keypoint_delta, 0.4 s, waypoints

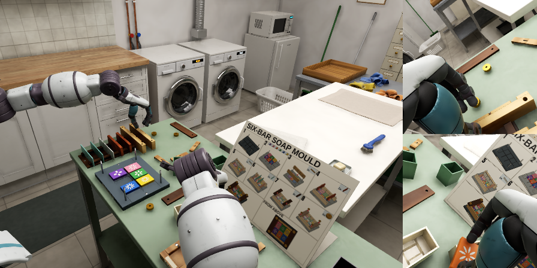R 54 620 607, 0 100 0, 59 0 81, 21, tips 21 27 153, 23 82 155, 9 55 79. L -262 631 1125, 0 100 0, -75 0 -66, 28, tips 22 -34 153, 34 -82 155, 9 -82 155. Base. Camera 728, 2 52 86, 100 -4 0

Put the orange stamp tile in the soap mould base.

R377513577506501512492501485t501511498i501489497m500500500 L500500500t500500500i500500500m501500500
